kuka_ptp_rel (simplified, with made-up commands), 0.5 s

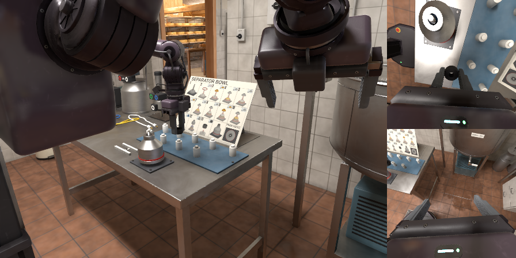R joints 154 2 79 143 84 28 -73, 272 -421 1154, 66 15 -73, 30 -95 8, 110. L joints 90 33 -103 89 -77 0 63, 511 150 909, 1 0 -100, 99 12 0, 33. Torso joints 757. Base. Camera -118 -564 1250, 66 67 -34, 70 -71 -4

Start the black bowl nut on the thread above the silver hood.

R: PTP_REL {A1 -0.16, A2 0.07, A3 0.01, A4 -0.03, A5 0.13, A6 -0.10, A7 0.01}
L: PTP_REL {A1 6.98, A2 9.27, A3 -7.12, A4 10.75, A5 2.98, A6 2.04, A7 20.82}
L: GRIP(28.0)
